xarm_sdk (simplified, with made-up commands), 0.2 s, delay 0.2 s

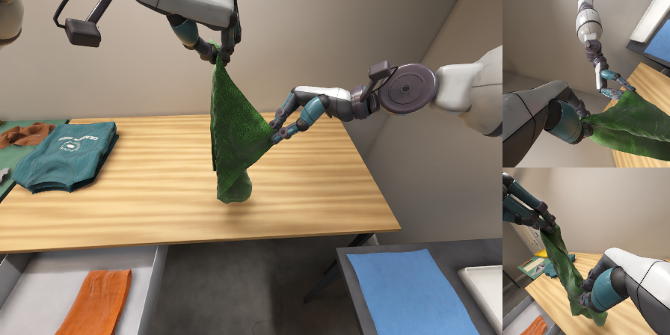R 537 -57 1187, -31 72 -63, 92 40 1, 0, tips 22 46 154, 31 64 155, 7 60 153. L 585 64 1342, 59 -6 -81, -12 98 -16, 0, tips 22 -49 153, 32 -64 155, 11 -63 156. Base. Head 0 49. Camera 158 0 1498, 66 0 -75, 0 -100 0
right.set_servo_cartesian([537.2, -56.8, 1187.2, 179.0, -51.3, 114.5])
right.set_gripper_position(0)
right.move_thumb(21.7, 45.7, 154.0)
right.move_index(30.9, 63.9, 155.4)
right.move_middle(6.8, 60.0, 153.0)
left.set_servo_cartesian([585.0, 63.9, 1341.5, -169.0, 34.8, -166.9])
left.set_gripper_position(0)
left.move_thumb(22.3, -48.9, 153.4)
left.move_index(31.6, -63.5, 154.8)
left.move_middle(11.4, -63.5, 156.1)
base.move(0.0, 0.0, 0.0)
head.move(0.0, 48.7)

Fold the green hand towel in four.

right.set_servo_cartesian([547.3, -72.9, 1203.6, 179.3, -44.4, 114.2])
right.set_gripper_position(2)
right.move_thumb(26.9, 86.2, 135.0)
right.move_index(27.6, 35.2, 141.6)
right.move_middle(6.9, 51.4, 147.7)
left.set_servo_cartesian([584.8, 71.9, 1338.6, -169.8, 27.4, -152.9])
left.move_thumb(26.2, -87.2, 135.2)
left.move_index(27.8, -38.8, 142.3)
left.move_middle(7.2, -48.1, 147.4)
base.move(-0.1, 0.1, 0.0)
